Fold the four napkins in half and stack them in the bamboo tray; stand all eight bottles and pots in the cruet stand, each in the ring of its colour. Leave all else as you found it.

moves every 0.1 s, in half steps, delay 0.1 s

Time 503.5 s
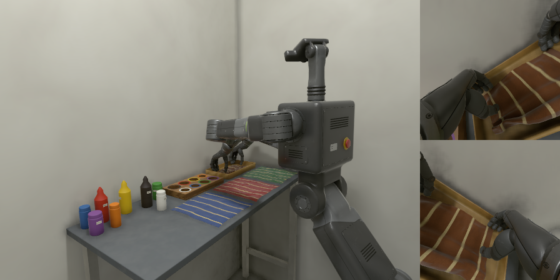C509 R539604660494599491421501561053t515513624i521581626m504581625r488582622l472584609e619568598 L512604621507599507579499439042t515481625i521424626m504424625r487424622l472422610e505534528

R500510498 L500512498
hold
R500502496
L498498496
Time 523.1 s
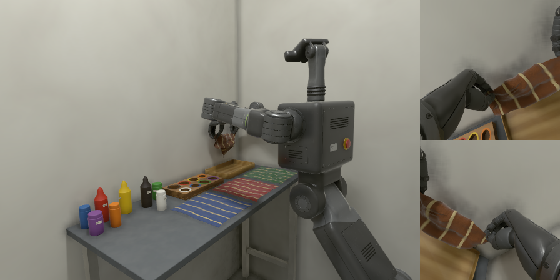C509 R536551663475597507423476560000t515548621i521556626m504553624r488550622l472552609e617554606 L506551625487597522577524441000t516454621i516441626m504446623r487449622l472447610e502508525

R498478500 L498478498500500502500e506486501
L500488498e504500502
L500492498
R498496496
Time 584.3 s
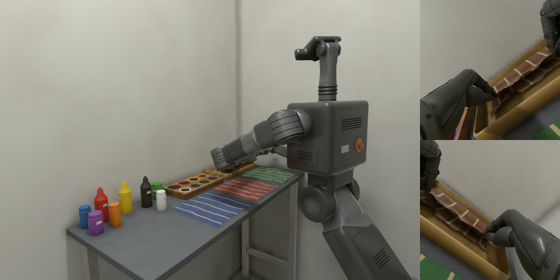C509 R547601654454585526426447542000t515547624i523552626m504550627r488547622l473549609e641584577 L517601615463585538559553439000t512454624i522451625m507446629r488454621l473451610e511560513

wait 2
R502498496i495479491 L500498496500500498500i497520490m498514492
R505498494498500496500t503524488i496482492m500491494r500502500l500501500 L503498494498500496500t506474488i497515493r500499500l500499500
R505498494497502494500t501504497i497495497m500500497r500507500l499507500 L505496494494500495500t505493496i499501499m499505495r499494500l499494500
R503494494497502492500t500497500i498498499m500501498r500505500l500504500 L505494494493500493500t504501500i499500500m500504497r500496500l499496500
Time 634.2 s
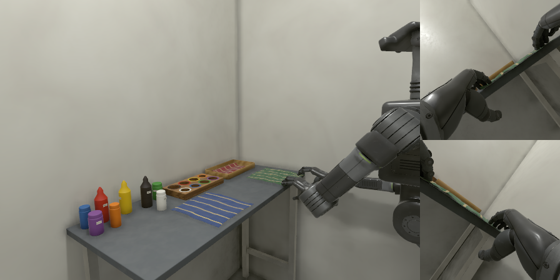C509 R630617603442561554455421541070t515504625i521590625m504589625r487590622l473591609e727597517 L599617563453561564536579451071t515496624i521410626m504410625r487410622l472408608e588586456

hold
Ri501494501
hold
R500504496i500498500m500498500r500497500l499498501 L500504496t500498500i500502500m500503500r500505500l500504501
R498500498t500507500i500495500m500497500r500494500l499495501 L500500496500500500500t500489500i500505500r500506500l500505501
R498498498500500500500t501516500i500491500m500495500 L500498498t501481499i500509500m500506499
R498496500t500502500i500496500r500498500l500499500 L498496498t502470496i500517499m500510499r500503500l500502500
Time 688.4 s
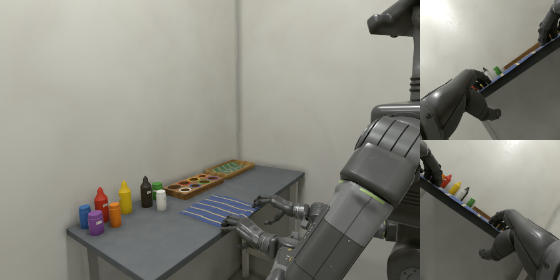C509 R547616497431561539447421530062t516511624i521588625m504589625r487585621l472586609e663605436 L515616456444561557542579456064t516490625i521411625m504411625r487414622l473417611e527588346

R500494500500500502500t500507500i500493500m500494500r500496500l500496500 L502496502502500500500t500494500i500507500m500506500r500505500l499500498
R500494502t499500500i500498500m500498500r500498500l500499500 L500496502t499498500i500505500m500504500r500504500l499497498
R500494502502500502500i500495500m500495500r500499500l500499500 L500496502502500502500i500506500m500505500l499500499
R500494502t500499500i500495500m500495500r500497500l500497500 L500494502t500499500i500505500m500505500r500503500l500503500
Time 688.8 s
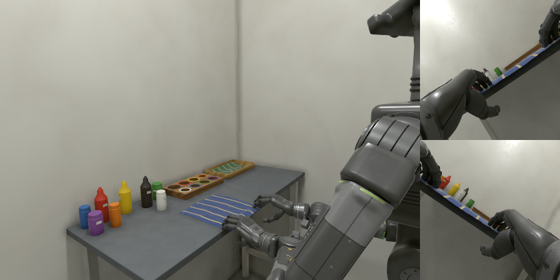C509 R547616497430560539448420530054t515516624i521584625m504585625r487581622l472583609e663605436 L516616457444560557542580457055t515485625i521416625m504415625r487419622l472416609e527588346

R498494502t500501500i500495500m500495500 L500494502t500499500i500505500m500505500
R498494502500500502500t500504500i500495500m500495500r500495500l500496500 L500494502t500496500i500505500m500505500r500504500l500504500
R498494502i500496500m500495500r500497500 L498494502502500502500t500497500i500505500m500505500l500503500
R500494502502500502500t500504500i500495500m500495500r500496500l500496500 L498494502t500496500i500505500m500505500r500505500l500504500
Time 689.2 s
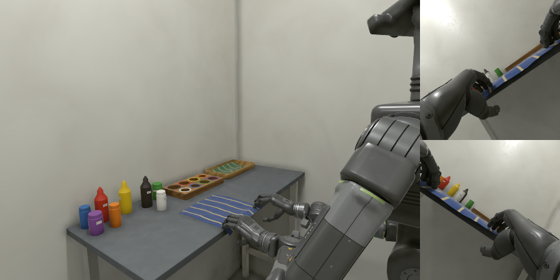C509 R547614497430559540449419530046t515517624i521578625m504579625r487577622l472579609e662605436 L516615457444559558541581458047t515483625i521421625m504420626r487422622l472421609e527588346

R500494500502500502500t500502500i500498500m500499500r500495500l500495500 Lt500497500i500505500m500505500l500503500
R500496500t501511498i500494499m500497499r500495500l500495500 L500494502502500502500t500496500i500505500m500506500r500505500l500505500
R498496502500500502500t500503500i500496500m500495500r500497500 L500494502t500499500i500501500m500501500r500504500l500504500
R498496502t500503500i500496500r500497500l500497500 Lt500490498i500505499m500504499r500505500l500505500
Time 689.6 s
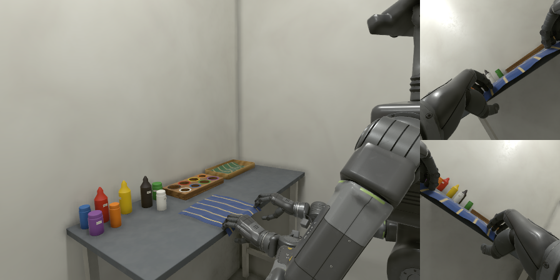C509 R547613497429558540450418529035t515524624i521572625m504575625r487572622l472573609e662605436 L515614457443557558540582459037t515479625i521428625m504426626r487428622l472426609e527588346

R498494504502500502500t499501501i500497500m500495500 L498496504502500500500t500498500i500502500r500502500l500502500
R498494502t500503500i500496500m500495500r500496500l500496500 L498494504t500496500i500504500m500505500r500504500l500504500
R496494504502500502500t500504500i500496500m500495500 L498494504502500502500t500498500i500503500m500504500e492496505
Rt501508498i500496499m500498499r500495500l500495500 L498494504t500496500i500504500m500505500r500504500l500505500e492496505
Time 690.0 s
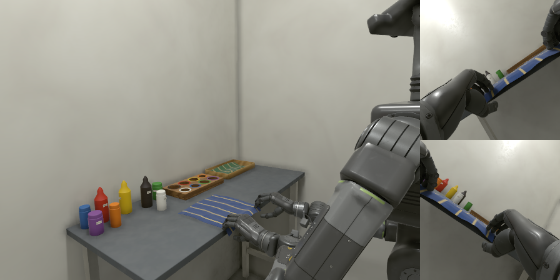C509 R546613497429557541451418528027t515526624i521568625m504568625r488568622l472570610e661605436 L515613457443557559540582460029t515475624i521431625m504430625r488432622l472430609e527588346

R496496502t500501500i500499500m500498500r500498500l501497500 L498494504t500496500i500504500m500505500
R498496502500500502500t500502500i500497500m500495500r500496500l501496500 L498494504502500502500i500504500m500505500r500504500l500504500
R498494502i500498501m500496501r500497500 L498494504t500496500i500504500m500505500
R498494504502500502500t499502500i500496500m500495500r500495500l500496500 L498496504i500504500m500505500r500505500l500504500
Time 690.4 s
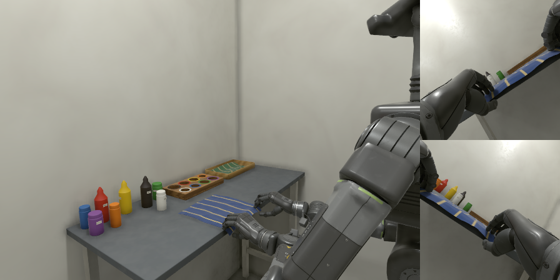C509 R546612498428556541452417528019t516530624i521564625m504563626r488563622l473565610e661605436 L514612458442555560538584460018t515470624i521437625m504437625r488437622l472435609e526587347

R498494504502500502500t499503501i500496501m500496500 L498496504502500500500t500496500i500504500m500504500
R496496504i500495500m500495500r500495500l500495500 L498496504t500496500i500504500m500505500r500504500l501504500
R498496502500500502500t500504500i500495500 L498496504502500502500t500496500i500504500
R498494502502500502500t500506500i500493500m500494500r500495500l500494500 L498494504t499496500i500504500m500505500r500506500l500505500
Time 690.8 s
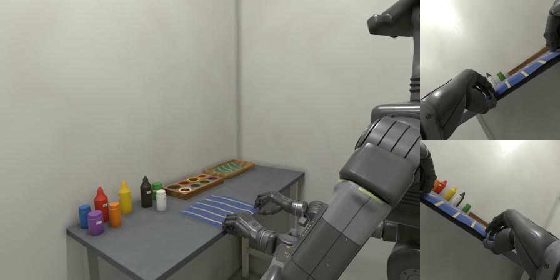C509 R545611498427554542453416527012t515532625i521559626m504558626r487558622l473560610e660605436 L514611458441554560538584461010t516466624i521441625m504441626r488441622l472439609e526587347

R498496502t500506500i500494500m500494500r500495500l500494500 Lt499496500i500504500m500506500r500506500l500505500
R496496504t500505500i500493500m500494500r500495500l500494500 L498496502t500496500i500505500m500506500r500506500l500505500
Rt500506500i500493499m500493499r500495500l500494500 L498498502t500496500i500505500m500506499r500506500l500505500
R498498502t500506500i500494499m500493499r500495500l500495500 L498498502t500495500i500506500m500507499r500506500l500505500
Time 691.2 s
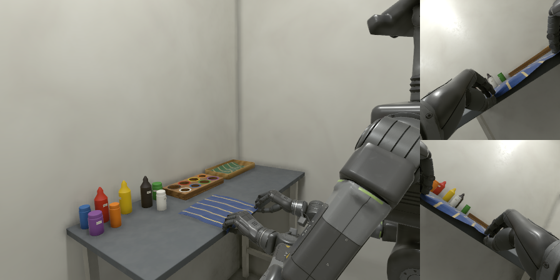C509 R545609498427553542454415526000t515538625i521552626m504553626r487552622l472552610e659605436 L514610459441553561537585462001t515461625i521445626m504446626r487449622l472446609e526587347

R498496502t500508499m500498499r500495500 L498496502t500495500i500507499m500507499l500505500
R498490502t501511497i500494498m501495498 L498490504t500493499i500507498
R498484504498500498500t503523491i499487495m501492496 L498484504498500498500t500492499m501506498
R498478504t504534483i497480491m501489494 L496478504t501487495i499507497m501505497
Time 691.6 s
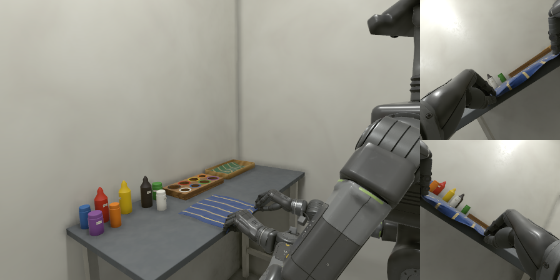C509 R544608498427554542453416526000t515540626i522551626m504551626r487547622l472549610e660605437 L514608459441554560537584462000t515461626i522450626m503450627r487453622l472451609e525587347

R498476504498500498500t505536481i496479490m501488494 L498476504498500498500t503473489i498513494m501508495
R498476502498500498500 L498476502t505462481i497519491m501512494
R500478504 L498478502498500498500t505462481m501511494
R500482504498500498500 L496482502t505465482
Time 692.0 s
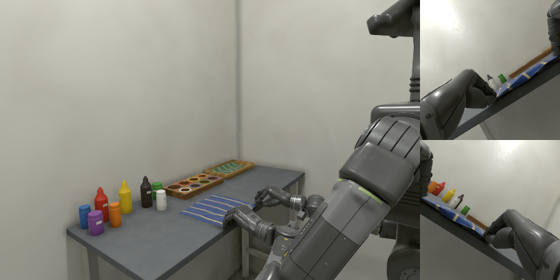C509 R544604498428555541452417528000t513544624i522547625m502550626r487547622l472549610e660605439 L513604460442555560538584461000t514456624i521454624m504451626r487453622l472451609e524586347

R500488502 L496488502498500500500
R500492502 L498492500t506469483
hold
hold
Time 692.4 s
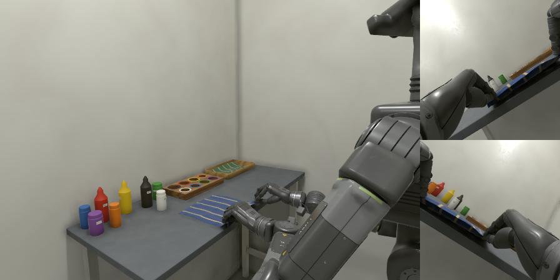C509 R543602498428556541451417528000t513544624i522548625m502550626r487547622l472549610e660605441 L513602460442556560539583460000t513454624i522453624m504452626r487453622l472451609e523585347

hold
R499486506500500498500 L499488506498500498500
R497474512498500496500 L497474512496500496500
R496456520497500494500 L494454520494500495500e482486519
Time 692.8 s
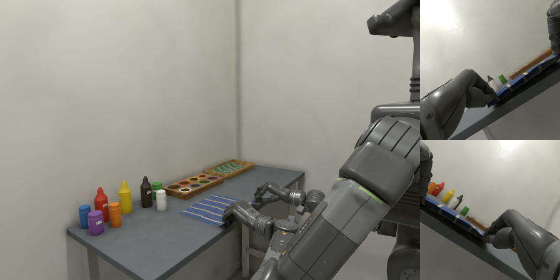C509 R543599500429558540450418529000t513544624i522548625m502550626r487547622l472549610e660605443 L513599461443558559540582459000t513453624i522453624m504452626r487453622l472451609e523585348

R496444526495500492500 L494442524493500493500e480484526
R495436530495500490500 L496436528491500493500e479482532
R497436532495500490500 L497438530491500491500e481484536
R497436530495500490500 L495436530493500491500e480482540
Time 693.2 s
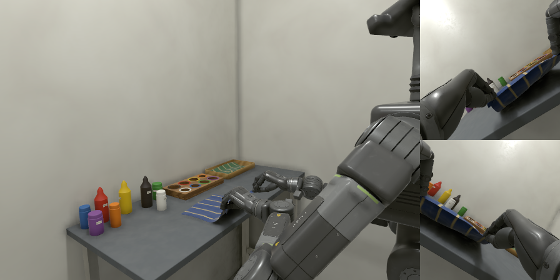C509 R542588505433563538445423531000t513544624i522548625m501550626r487547622l472549610e659602456 L512588466446564555544577454000t513453624i522453624m504452626r487453622l472451609e519582354

R499438530493500489500 L497438530493500491500e482484545
R499438530493500489500 L497438530491500493500e484482547
R501440532495500490500 L499438530491500493500e486480551
R501438532495500490500 L501438530493500493500e487478553
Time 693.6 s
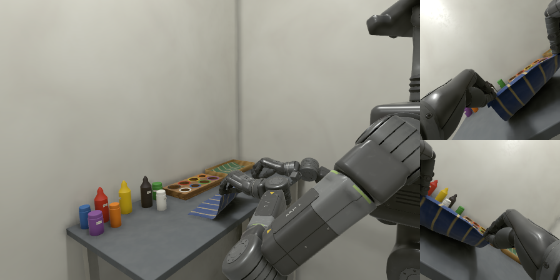C509 R542577511437569535440428535000t513544624i522548625m501551627r487547622l472549610e656598470 L511577472450569552548572450000t513453624i522453624m504451626r487453622l472451609e516578362

R503438534495500490500 L501438532493498493500e487476557
R505438535495500492500 L501440534493498493500
R509438535495500492500 L501438536493500493500
R509438535495500492500e487454563 L503440536493500493500
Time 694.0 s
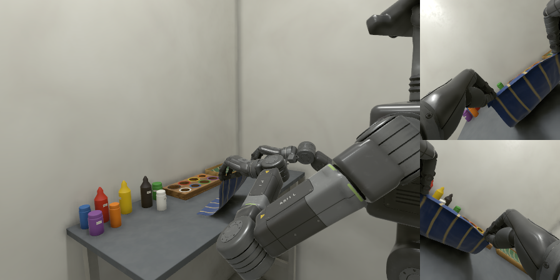C509 R543567516441574533436432537000t513544624i522548625m501551627r487547622l472549610e652591482 L512567478453574548551568447000t513453624i522453624m504451626r487453622l472451609e514574374

R511438535497500490500 L505440537493500493500
R511440537497500490500 L507440537493500493500
R511442539495500492500 L509442537493500491500
R509444541495500492500 L509444535493498491500e503460562
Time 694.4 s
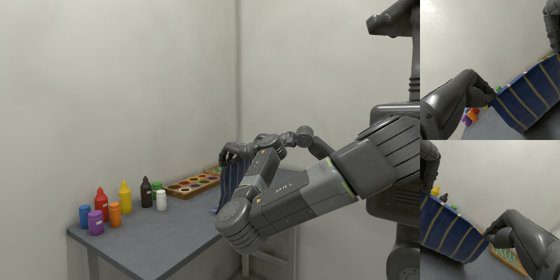C509 R544556523446578531432438539000t512544624i522548625m501551627r487547622l472549610e649582493 L513556485457578545554562443000t513453624i522453624m504451626r487453622l472451609e514568386

R509444541495500492500 L511444535493498493500e505458563
R508444543495498490500 L511444533495496494500e511456563
R506448545495494490500 L513448533495492494500e516460566
R502450548497488492500 L517450534495486494500e524458570
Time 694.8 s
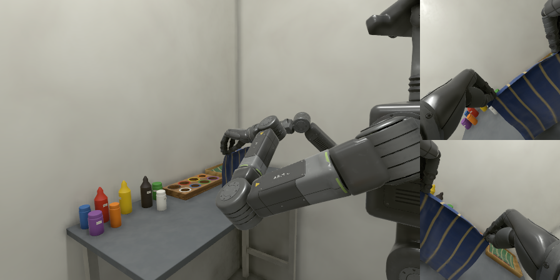C509 R546546531451583527428444540000t512545624i522548625m501551627r487547622l472549610e646572501 L516546492460582540558557442000t513453624i522453624m504451626r487453622l472451609e515559398

R500454550497484492500 L519454534493484493500
R498456548497484492500 L520458530495484494500
R498462544497486494500 L518464526495486494500
R497472532498490496500 L515474517496488496500
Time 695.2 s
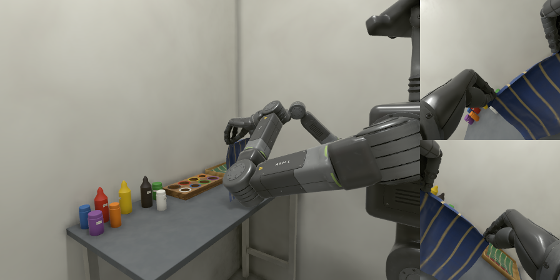C509 R545538541453586519421449533000t512545623i522548625m501551627r487547622l472549610e643562508 L520538500461586532567551446000t513453623i522453624m504451626r487453622l472451609e521552411

R498478522500492498500 L509480511498492498500
R499486512500496498500
L500496498500498500500
hold
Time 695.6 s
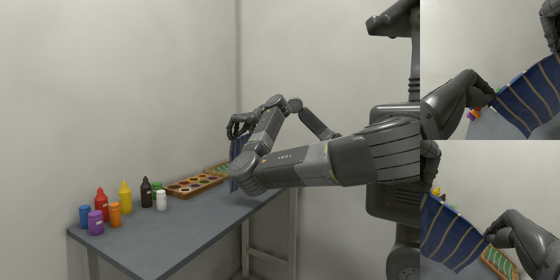C509 R545536544453587517419450531000t512545623i522548625m501551627r487547622l472549610e642558509 L521536501460587530569550447000t513453623i522453624m504451626r487453622l472451609e524549415

hold
hold
hold
hold
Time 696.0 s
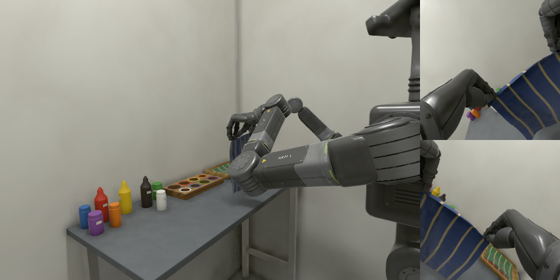C509 R545536544453587517419450531000t512545623i522548625m501551627r487547622l472549610e642558509 L521536501460587530569550447000t513453623i522453624m504451626r487453622l472451609e524549415

hold
hold
hold
hold
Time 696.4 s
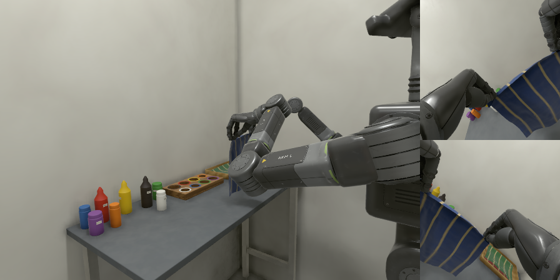C509 R545536544453587517419450531000t512545623i522548625m501551627r487547622l472549610e642558509 L521536501460587530569550447000t513453623i522453624m504451626r487453622l472451609e524549415

hold
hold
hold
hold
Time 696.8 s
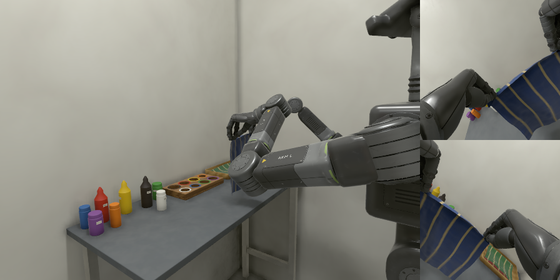C509 R545536544453587517419450531000t512545623i522548625m501551627r487547622l472549610e642558509 L521536501460587530569550447000t513453623i522453624m504451626r487453622l472451609e524549415

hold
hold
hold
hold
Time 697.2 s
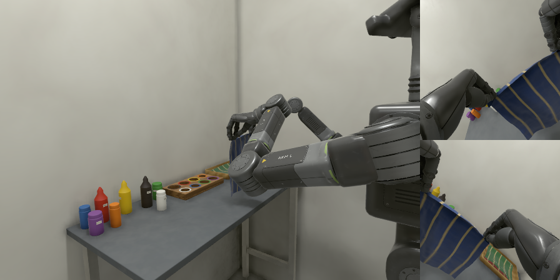C509 R545536544453587517419450531000t512545623i522548625m501551627r487547622l472549610e642558509 L521536501460587530569550447000t513453623i522453624m504451626r487453622l472451609e524549415

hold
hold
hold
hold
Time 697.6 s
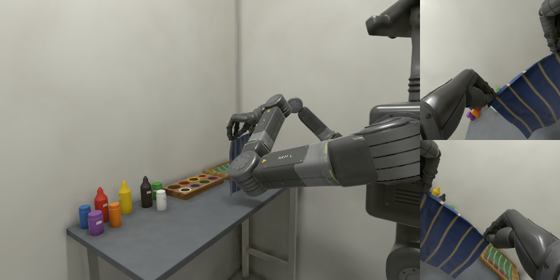C509 R545536544453587517419450531000t512545623i522548625m501551627r487547622l472549610e642558509 L521536501460587530569550447000t513453623i522453624m504451626r487453622l472451609e524549415

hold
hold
B501500500
B506497498
B514494494
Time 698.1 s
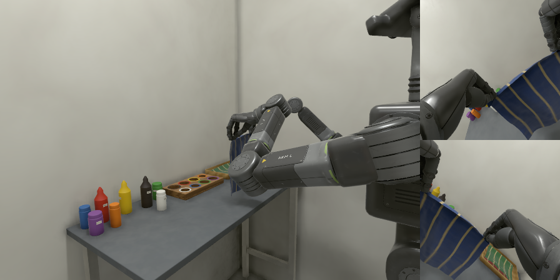C509 R545536544453587518419450531000t512545623i522548625m501551627r487547622l472549610e642558510 L521536501460587530569550447000t513453623i522453624m504451626r487453622l472451609e523549416

B523489491
L495504506 B532486488
B540482485
R497504506 B546479482
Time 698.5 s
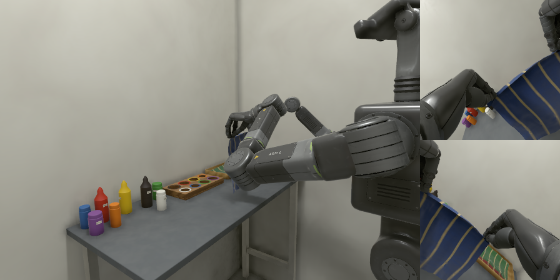C509 R546536559454587519420450534000t512545623i522548625m501551627r487547622l472549610e641558522 L520536517461587532567550445000t513453623i522453624m504451626r487453622l472451609e520549432

B551476479
B555474478
B558473477
B559472477
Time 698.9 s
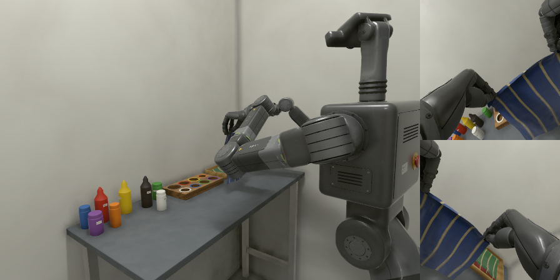C509 R548536588455587522423450539000t513545623i522548625m501551627r487547622l472549610e641558544 L520536548464587534563550441000t513453623i522453624m504451626r487453622l472451609e514549462

B559473477
B557473478
B555475478
B551476480
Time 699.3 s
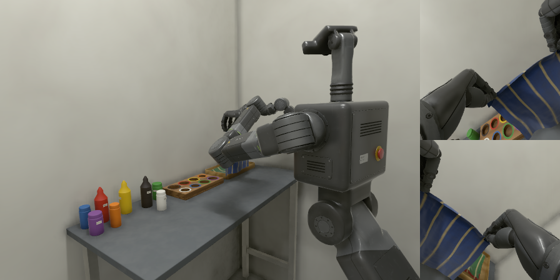C509 R552536618457587525425450544000t513546623i522548625m501551627r487547622l472549610e642558568 L521536580466587536559550437000t513453623i522453624m504451626r487453622l472451609e510549494

R500498498 B545479482
B538482485
B531486487
B523490491
